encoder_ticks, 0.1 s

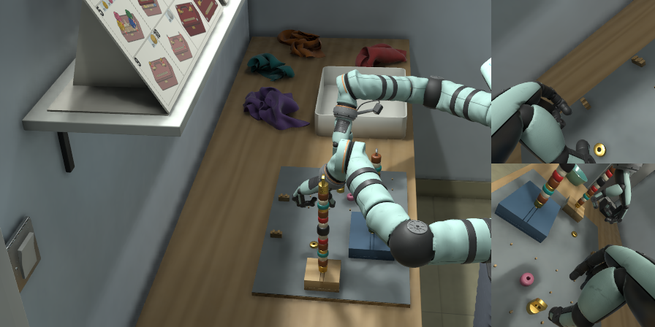R joints 76 66 -34 94 129 -92 -4, 589 -205 111, 0 0 -100, 30 95 0, 28, tips 13 11 104, 13 67 105, 5 36 63. L joints 106 47 -68 92 93 -89 100, 642 28 123, -8 -19 -98, -100 1 8, 25, tips 13 -13 91, 14 -63 91, 5 -36 62. Torso joints 99. Base. Camera 516 1463 1176, 17 -83 -54, -98 -16 -5
2907,2804,1659,3117,3517,999,2003,28,13,11,104,13,67,105,5,36,63,3255,2586,1275,3092,3110,1038,3184,25,13,-13,91,14,-63,91,5,-36,62,99,0,0,2048

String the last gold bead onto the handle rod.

2907,2804,1659,3117,3518,999,2003,28,13,11,104,13,67,105,5,36,62,3195,2578,1259,3109,3005,1090,3113,25,14,-14,91,13,-65,91,5,-36,63,99,0,0,2048
